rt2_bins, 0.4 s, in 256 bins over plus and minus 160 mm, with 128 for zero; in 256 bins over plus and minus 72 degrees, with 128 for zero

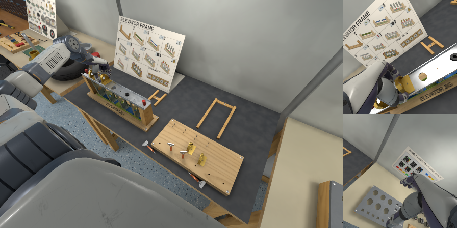R 392 -470 556, 0 0 -100, 100 0 0, 96, tips 15 -12 123, 21 106 124, 4 106 125, -13 107 122, -28 104 102. L 447 695 189, -11 -3 -99, -99 -1 12, 27, tips 14 -18 124, 15 -75 125, 7 -45 63, -10 -43 56, -22 -42 51. Base. Camera 113 42 699, 51 34 -79, 56 -83 0

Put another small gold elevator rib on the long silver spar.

0 128 128 128 128 128 128 0 128 128 128 128 128 128 128 128 128 128 128 128 128 128 128 127 128 126 128 121 128 222 128 128 128 128 128 128 128 128 128 128 128 128 128 128 128 128 128 128
